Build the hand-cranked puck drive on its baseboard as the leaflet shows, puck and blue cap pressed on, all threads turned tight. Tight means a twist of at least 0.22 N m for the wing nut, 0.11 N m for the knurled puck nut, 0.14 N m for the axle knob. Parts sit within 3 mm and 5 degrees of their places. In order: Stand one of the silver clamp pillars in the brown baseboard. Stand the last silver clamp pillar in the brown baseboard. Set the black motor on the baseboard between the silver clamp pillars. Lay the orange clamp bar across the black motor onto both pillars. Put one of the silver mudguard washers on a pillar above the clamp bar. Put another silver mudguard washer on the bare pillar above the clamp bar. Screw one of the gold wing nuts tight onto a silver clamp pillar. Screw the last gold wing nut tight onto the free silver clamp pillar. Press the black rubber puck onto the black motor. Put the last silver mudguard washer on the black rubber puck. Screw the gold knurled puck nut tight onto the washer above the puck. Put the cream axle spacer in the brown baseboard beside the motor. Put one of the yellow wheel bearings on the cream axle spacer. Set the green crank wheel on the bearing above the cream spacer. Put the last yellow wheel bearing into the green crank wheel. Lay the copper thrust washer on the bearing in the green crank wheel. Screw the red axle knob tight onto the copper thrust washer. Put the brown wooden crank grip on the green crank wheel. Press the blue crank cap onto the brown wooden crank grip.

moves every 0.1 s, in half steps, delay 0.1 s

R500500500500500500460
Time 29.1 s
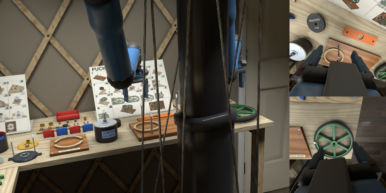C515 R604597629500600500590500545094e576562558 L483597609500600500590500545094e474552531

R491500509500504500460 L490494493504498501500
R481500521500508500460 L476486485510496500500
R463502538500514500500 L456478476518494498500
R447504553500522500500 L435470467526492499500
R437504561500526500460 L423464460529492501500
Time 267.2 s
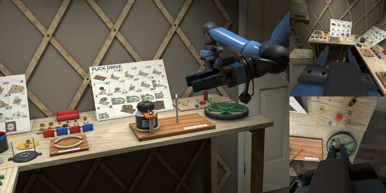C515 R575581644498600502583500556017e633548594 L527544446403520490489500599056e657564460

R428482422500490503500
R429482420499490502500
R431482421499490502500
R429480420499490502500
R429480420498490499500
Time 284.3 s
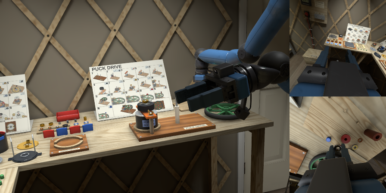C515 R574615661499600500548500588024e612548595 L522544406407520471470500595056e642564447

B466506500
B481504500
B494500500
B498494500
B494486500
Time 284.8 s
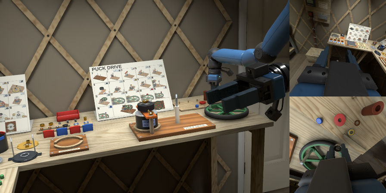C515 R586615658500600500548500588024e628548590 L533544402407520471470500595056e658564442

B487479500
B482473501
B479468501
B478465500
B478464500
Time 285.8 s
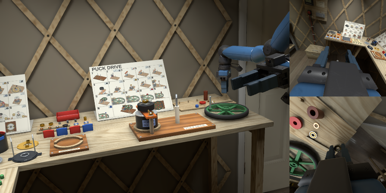C515 R609616687500600500548500588024e650548619 L557544432407520470470501595056e681564471

B496493500
hold
hold
hold
hold
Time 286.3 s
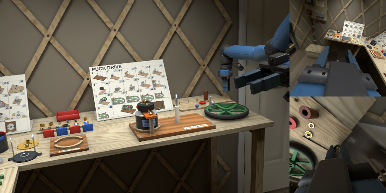C515 R609616688500600500548500588024e651548620 L557545433407520470470500595056e682564473

hold
R490494486 B500500500
R473488466
R453482445500498500500
R439476430
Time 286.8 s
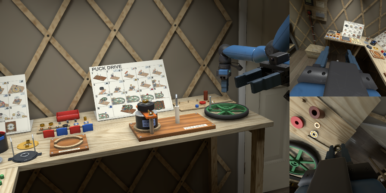C515 R604613682499600500547500588024e650550616 L558544433407520470470500595056e682564473

R435474422500498500500
R433474421500496500500
R435476422
R435474422497498500500
R433474421
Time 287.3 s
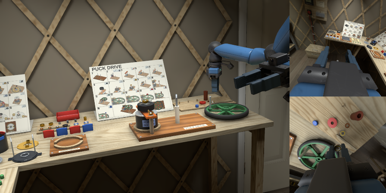C515 R586606660500600500545500589024e645553606 L558544433407520470470500595056e682564473

R432474420500498500500
R432474420500496500500
R435474419
R433472421
R433472421500498500500
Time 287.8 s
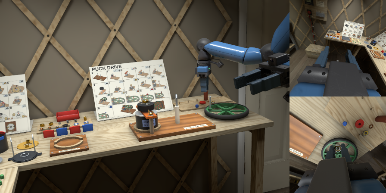C515 R567599638500600500543500590024e636551599 L558544433407520470470500595056e682564473

R433474421500496500500
R432474420
R433474421499498502500
R433474421499498502500
R433474421499496502500
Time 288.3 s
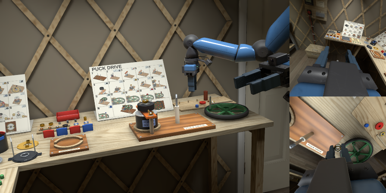C515 R550593618500600500541500591024e626546593 L558544433407520470470500595056e682564473

R433472421
R436474425500498500500
R441476431
R457482450
R474488467499498502500
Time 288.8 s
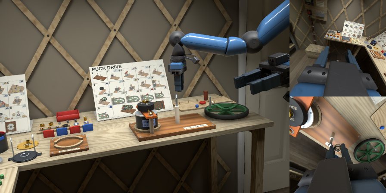C515 R532586597500600501539499592024e611533585 L558544433407520470470500595056e682564473

R486494482
R493496493
hold
hold
hold
R500500500
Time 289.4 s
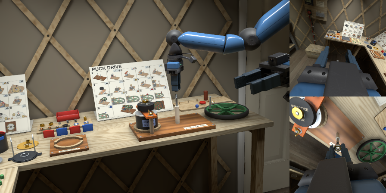C515 R530585594499600500539500592024e609532584 L558544433407520470470500595056e682564473

R500504500
R500508500
R500508500
R500508500
R500510500
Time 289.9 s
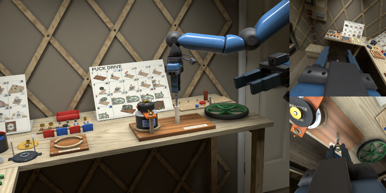C515 R530587594499600500538500592024e609532584 L558544433407520470470500595056e682564473

R501510498
R501510498
R500510500
R500510500
R500508500498500499500
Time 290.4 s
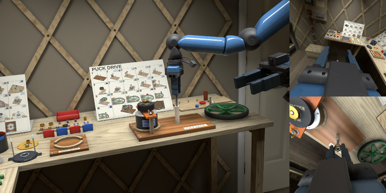C515 R530590594499600500538500592024e609532584 L558544433407520470470500595056e682564473

hold
hold
hold
R500516500
R500536500
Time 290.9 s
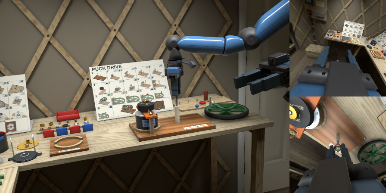C515 R530592594500600499539500592024e609531584 L558544433407520470470500595056e682564473

R498548499
R498550499
R498538499
R498524499
R498510499502500501500
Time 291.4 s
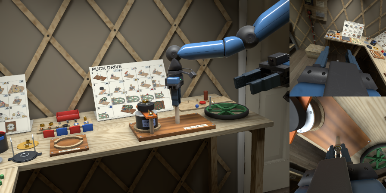C515 R530603594500600499539500592024e607529584 L558544433407520470470500595056e682564473

hold
hold
hold
R498500499500500500514
hold
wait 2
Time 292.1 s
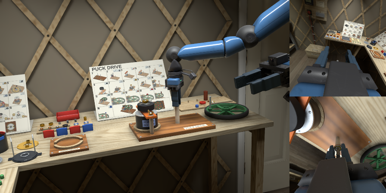C515 R530603594500600500539500592024e607529584 L558544433407520470470500595056e682564473

hold
hold
hold
hold
hold
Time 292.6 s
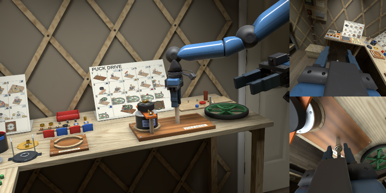C515 R529603594500600500538500592038e607529584 L558544433407520470470500595056e682564473

hold
R500480500500500500518
R500456500
R500436500
R504430501
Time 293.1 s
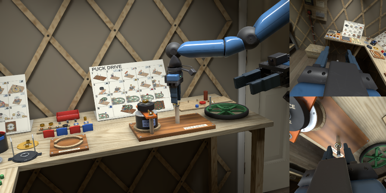C515 R529595594500600500539500592045e608531584 L558544433407520470470500595056e682564473

R515444506500492500500
R528468515498482499500
R543488523498472499500
R552500527500466500500
R555510529501466498500
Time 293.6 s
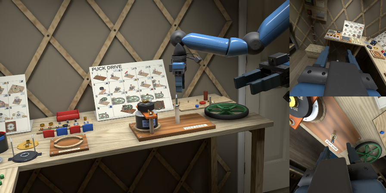C515 R538587598500600500520500598056e616539585 L558544433407520470470500595056e682564473

R555514529501466498500
R556516528500464500500
R555516527500464500500
R555518529500464500500
R555518529500464500500
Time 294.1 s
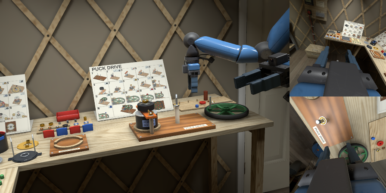C515 R553591606499600500486500599056e629550587 L558544433407520470470500595056e682564473

R555520529501466498500
R555520529501466498500
R556522528500464500500
R556522528500464500500
R554522528501464498500
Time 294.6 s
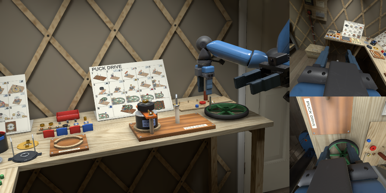C515 R569597614500600500454500589056e642557588 L558544433407520470470500595056e682564473

R555524529501464498500
R555528529500466500500
R555530529500466500500
R556532528500464500500
R555536527500464500500
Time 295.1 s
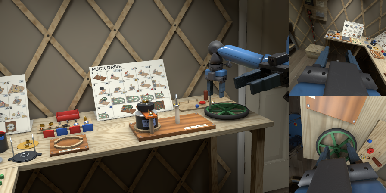C515 R582604621500600500429500571056e652560587 L558544433407520470470500595056e682564473

R552544527501466498500
R548550526501470498500
R533548516500480500500
R517542507500490500500
R505524503
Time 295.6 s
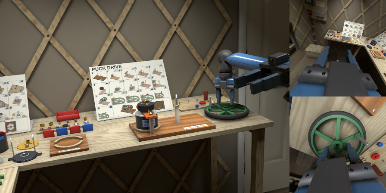C515 R594617627500600500413500549056e662563585 L558544433407520470470500595056e682564473

hold
hold
hold
R503500500
R503504500500498500500
R502506501
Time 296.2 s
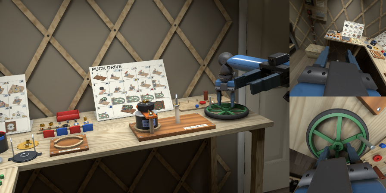C515 R595619627500600500413500549056e662563585 L558544433407520470470500595056e682564473

R503508502
R502508501
R502508501
R500508500
R500510500
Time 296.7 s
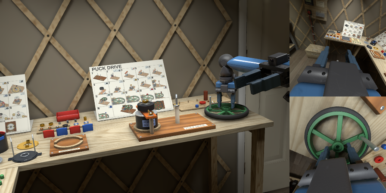C515 R595621628500600500413500549056e663564585 L558544433407520470470500595056e682564473

R500510500
R500508500
R500506500
hold
hold
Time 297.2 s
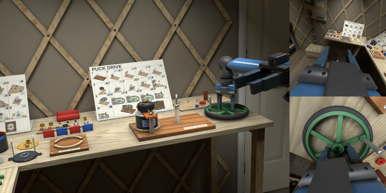C515 R595623628500600500413500548056e663564585 L558544433407520470470500595056e682564473

hold
R501500498500500500460
R501500498500500500460
R500500500500500500460
hold
R500500500500500500460
R500500500500500500462
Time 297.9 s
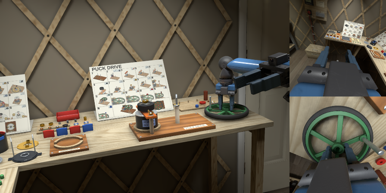C515 R595623628500600500413500548038e663564585 L558544433407520470470500595056e682564473

hold
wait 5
R500476500
R498452499500502500500
R488420496500510503500
R481398492500520503500
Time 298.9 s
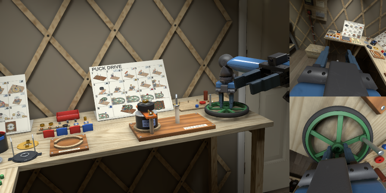C515 R595617628500600500413501550038e662563585 L557544433407520470470500595056e682564473

R475404487502528504500
R469424485504534505500
R464440485503536507500
R466450486501536506500
R467458484501534506500
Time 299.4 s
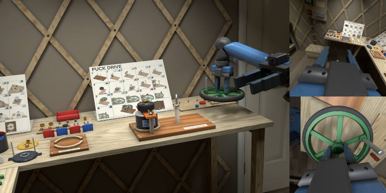C515 R587597624497600502433496574038e656562587 L558544433407520470470500595056e682564473

R467464484501534506500
R467466484499536504500
R470468484499536504500
R467470484498534506500
R469474485497534505500
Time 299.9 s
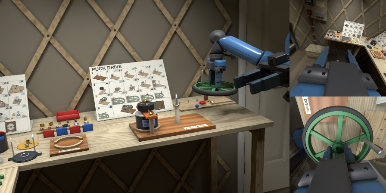C515 R579589620494600504459494591038e650560588 L558544433407520470470500595056e682564473

R470476484498536503500
R470476484499536502500
R468476482496534502500
R468478482496534502500
R470480484498536503500
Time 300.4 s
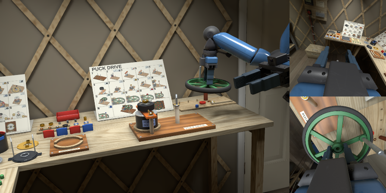C515 R569584616493600503493496600038e643557588 L557544433407520470470500595056e682564473

R470480484498536503500
R470482484496534502500
R470482484497534500500
R468480482497536500500
R468480482496536502500
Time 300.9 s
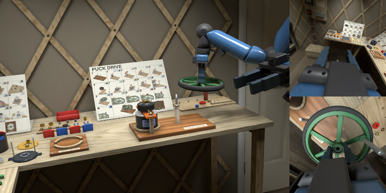C515 R560581611493600503531500595038e634552588 L557544433407520470470500595056e682564473

R470482484496534502500
R470482484497534500500
R470480484497536500500
R470480484496536499500
R471480482497534498500
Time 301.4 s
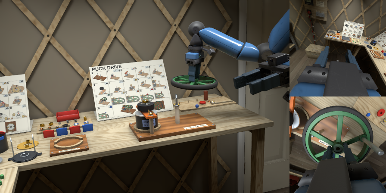C515 R551577607493600502563503578038e626547588 L557544433407520470470500595056e682564473

R471480482498534499500
R470480484498536499500
R472480485497536498500
R472480485498534496500
R473482483498534496500
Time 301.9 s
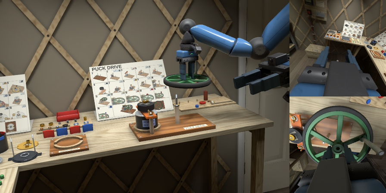C515 R542574603497600501586502551038e617540587 L557544433407520470470500595056e682564473

R473482483498534496500
R474482484498532496500
R481482489500524497500
R489486492500516500500
R495490497
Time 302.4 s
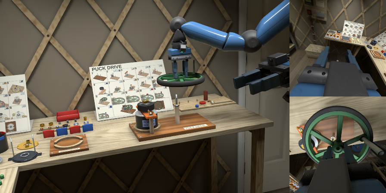C515 R535571599501600500597499525038e611533586 L557545433407520470470500595056e682564473

hold
R503492500500500500500
hold
R501494498
R501504498e498510499 L501510498e500510500
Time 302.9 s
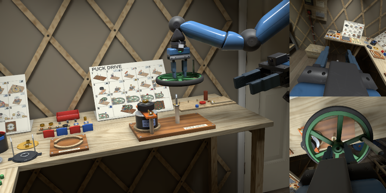C515 R534571599500600500597500523038e611533586 L557544433407520470470500595056e682564473

R501518498e498526499 L503526500e500526500
R503530500e500538500 L503536500e500540500
R503532500e498540499 L501536498e498542499
R501524498e498530499 L501528498e498532499
R501506498e500514500 L503514500e500516500
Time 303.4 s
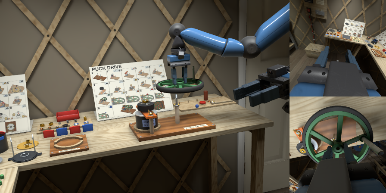C515 R534580599501600500597500523038e611542586 L557553433407520470470500595056e682573473

hold
L504498498
R503494500
hold
R500494500500502500500
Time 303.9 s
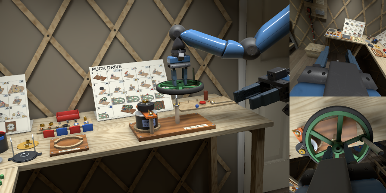C515 R534580599500600500597500523038e610542586 L557554433407520470470500595056e682573473

R496492495500506500500
R493490490502512501500
R487488484502518501500
R485490480500524500500
R487490484500522500500
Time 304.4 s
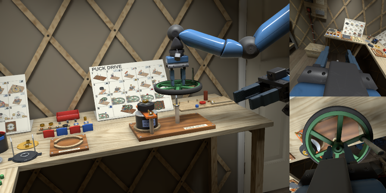C515 R531580596500600500600500509038e608540585 L557554433407520470470500595056e682573473

R491490489500514500500
R496492492500506500500
hold
hold
hold
hold
